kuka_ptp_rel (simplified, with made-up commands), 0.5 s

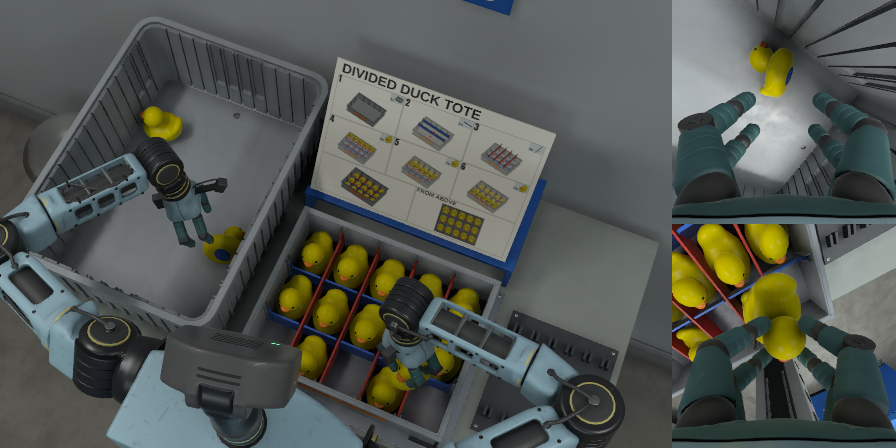R joints 88 50 -97 133 -91 93 18, 304 -163 200, -13 -14 -98, -41 -89 18, 24, tips 19 -19 130, 19 21 131, -19 21 131, -19 -20 130. L joints 56 76 -69 109 89 -77 63, 417 318 154, -2 -19 -98, -84 -53 12, 53, tips 18 35 131, 19 -35 131, -19 -34 131, -19 35 131. Torso joints 680. Base. Camera -111 -224 1699, 37 18 -91, 40 -92 -1

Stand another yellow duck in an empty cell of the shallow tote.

R: PTP_REL {A1 -0.73, A2 -0.58, A3 -8.49, A4 6.24, A5 -10.78, A6 4.05, A7 -8.52}
R: GRIP(9.7)
L: PTP_REL {A1 -2.76, A2 -2.57, A3 -2.53, A4 -1.08, A5 -7.54, A6 2.49, A7 -4.24}
L: GRIP(53.1)
SET_torso({t1 1.3})
